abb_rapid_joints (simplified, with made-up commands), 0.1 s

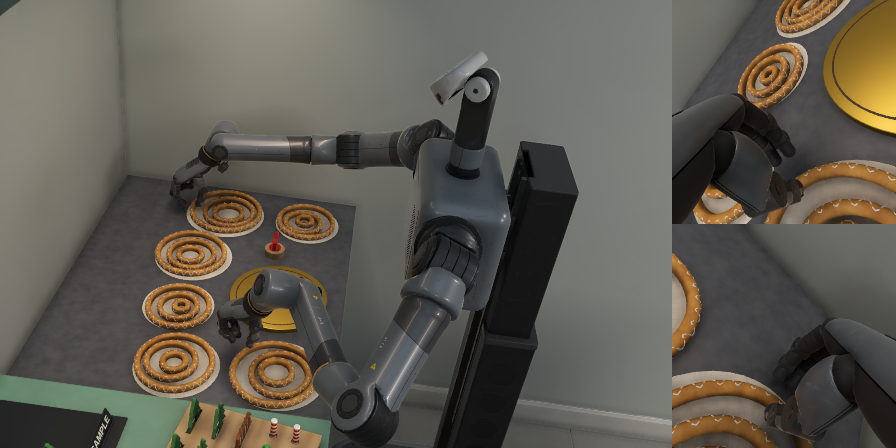R joints 39 47 -29 58 61 -54 -7, 694 -431 32, -8 -2 -100, 98 17 -8, 24, tips 17 27 123, 25 67 125, 6 67 125, -13 40 67. L joints 23 55 -56 129 26 -66 44, 453 89 50, -7 4 -100, -87 49 9, 24, tips 17 -27 123, 25 -67 125, 6 -67 125, -13 -40 66. Torso joints 669. Base. Camera 267 1317 1233, 1 -82 -57, -99 -9 11
T_ROB_R: MoveAbsJ [39.0,47.0,-29.0,58.0,60.8,-53.6,-7.0], v10, fine, tool0;
T_ROB_R: g_MoveTo 24.0;
T_ROB_R: Set_thumb [16.6,26.7,123.3];
T_ROB_R: Set_index [25.3,67.1,124.8];
T_ROB_R: Set_middle [5.6,67.3,124.6];
T_ROB_R: Set_ring [-13.1,40.2,66.5];
T_ROB_L: MoveAbsJ [22.7,54.6,-55.6,129.2,25.9,-65.6,44.0], v10, fine, tool0;
T_ROB_L: g_MoveTo 24.1;
T_ROB_L: Set_thumb [16.7,-26.7,123.3];
T_ROB_L: Set_index [25.3,-67.1,124.8];
T_ROB_L: Set_middle [5.6,-67.4,124.5];
T_ROB_L: Set_ring [-13.1,-40.3,66.5];
Set_torso [669.4];
Set_base [0.0,0.0,0.0];

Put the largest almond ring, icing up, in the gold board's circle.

T_ROB_R: MoveAbsJ [39.2,46.2,-29.2,56.5,60.8,-52.8,-7.8], v60, fine, tool0;
T_ROB_R: Set_thumb [16.5,26.4,123.3];
T_ROB_R: Set_index [25.1,67.4,124.8];
T_ROB_R: Set_middle [5.6,67.5,124.6];
T_ROB_R: Set_ring [-13.1,40.2,66.6];
T_ROB_L: MoveAbsJ [22.7,54.6,-55.6,129.2,26.0,-65.6,44.0], v10, fine, tool0;
T_ROB_L: g_MoveTo 24.0;
T_ROB_L: Set_thumb [16.5,-26.4,123.3];
T_ROB_L: Set_index [25.1,-67.4,124.8];
T_ROB_L: Set_middle [5.6,-67.6,124.6];
T_ROB_L: Set_ring [-13.1,-40.0,66.0];
